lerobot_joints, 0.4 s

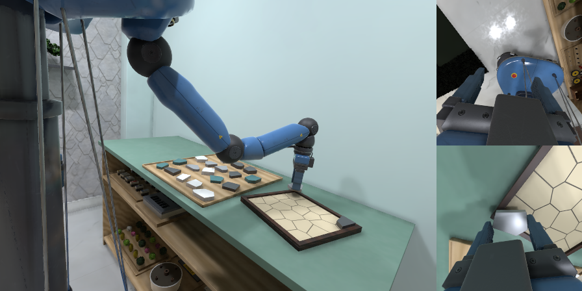R joints 73 40 72 0 -113 37, 246 -759 819, 0 1 -100, -94 33 0, 67. L joints 2 -17 127 0 -111 -2, 321 225 706, 0 0 -100, 0 -100 0, 94. Torso joints 546. Base. Camera -563 -367 1133, 97 -8 -23, -6 -99 11
{"right_j1.pos": 73.1, "right_j2.pos": 40.3, "right_j3.pos": 71.9, "right_j4.pos": 0.1, "right_j5.pos": -112.7, "right_j6.pos": 36.5, "right_grip.pos": 72, "left_j1.pos": 2.4, "left_j2.pos": -16.7, "left_j3.pos": 127.4, "left_j4.pos": 0.0, "left_j5.pos": -110.7, "left_j6.pos": -2.3, "left_grip.pos": 100, "t1.pos": 546.1, "forward.pos": 0.0, "left.pos": 0.0, "turn_left.pos": 0.0}

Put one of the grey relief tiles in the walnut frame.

{"right_j1.pos": 84.7, "right_j2.pos": 43.1, "right_j3.pos": 66.7, "right_j4.pos": -0.1, "right_j5.pos": -109.9, "right_j6.pos": 38.6, "right_grip.pos": 62, "left_j1.pos": 2.3, "left_j2.pos": -16.7, "left_j3.pos": 127.4, "left_j4.pos": 0.0, "left_j5.pos": -110.7, "left_j6.pos": -2.3, "left_grip.pos": 100, "t1.pos": 546.2, "forward.pos": 0.2, "left.pos": 0.1, "turn_left.pos": 0.0}
